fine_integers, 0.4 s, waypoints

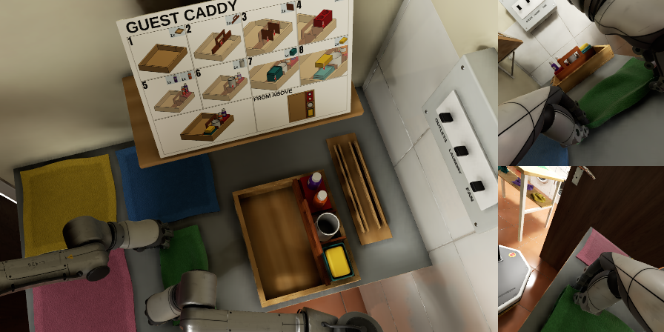R 437 111 873, 2 -8 -100, -35 93 -8, 1, tips 18 45 133, 25 62 136, 7 61 135, -11 60 131. L 606 173 874, 5 -12 -99, -34 93 -13, 0, tips 18 -45 133, 26 -62 136, 6 -61 136, -12 -58 131. Base. Camera 415 -76 2083, 34 3 -94, 11 -99 1
43672,11145,87263,-5613,30790,-1223,68,1774,4486,13258,2496,6214,13561,663,6134,13462,-1118,6012,13126,60605,17339,87398,-5492,30597,-2053,2,1778,-4539,13312,2570,-6178,13621,606,-6143,13559,-1168,-5758,13111,0,0,0

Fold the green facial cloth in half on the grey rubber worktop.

43456,11706,87759,-5589,30724,-1419,2394,1542,2960,13454,2433,7088,13551,670,7108,13551,-1119,7090,13138,60441,17889,87769,-5496,30610,-2234,2120,1512,-3042,13423,2503,-6990,13485,653,-6982,13525,-1138,-7081,13109,4,10,3
